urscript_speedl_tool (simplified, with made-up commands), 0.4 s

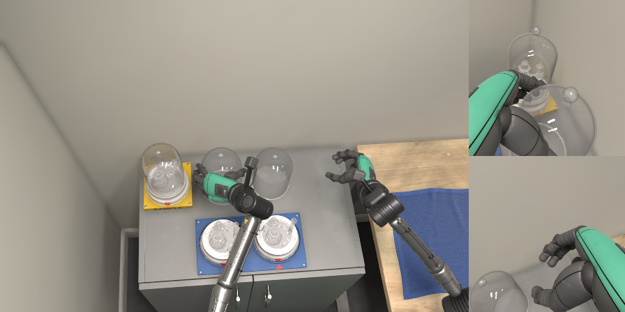R 272 1138 535, -61 71 36, 51 0 86, 36, tips 15 21 124, 24 72 126, 6 72 125, -10 40 66, -22 39 60. L -30 1212 560, 5 70 71, 100 -1 -5, 96, tips 15 20 119, 22 -106 124, 4 -104 126, -13 -101 122, -28 -100 105. Camera 1406, 1 90 44, 100 -1 0

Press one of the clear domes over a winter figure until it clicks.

right: speedl(in_tool([0.000, 0.000, 0.000, 0.00, 0.00, 0.00]), a=5)
right: rq_move(161)
right: set_thumb([0.000, 0.000, 0.000])
right: set_index([0.000, 0.000, 0.000])
right: set_middle([0.000, 0.000, 0.000])
right: set_ring([0.000, 0.000, 0.000])
right: set_little([0.000, 0.000, 0.000])
left: speedl(in_tool([0.097, 0.011, -0.210, -0.29, 0.00, 0.30]), a=5)
left: rq_move(3)
left: set_thumb([0.000, 0.000, 0.000])
left: set_index([0.000, 0.000, 0.000])
left: set_middle([0.000, 0.000, 0.000])
left: set_ring([0.000, 0.000, 0.000])
left: set_little([0.000, 0.000, 0.000])
